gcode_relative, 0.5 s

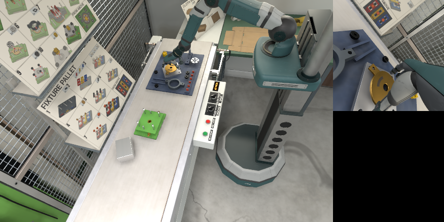R 651 -144 40, -1 -15 -99, 100 -6 0, 72, tips 15 -12 123, 15 106 123, 6 44 74. Base. Camera 295 967 1077, 23 -56 -79, -97 -22 -12

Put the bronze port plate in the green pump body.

G91 G1 X0.0 Y0.0 Z0.0 A0.0 B0.0 C0.0 S58.9
M100 (thumb) -0.1 6.3 1.2
M100 (index) 0.0 -12.4 1.8
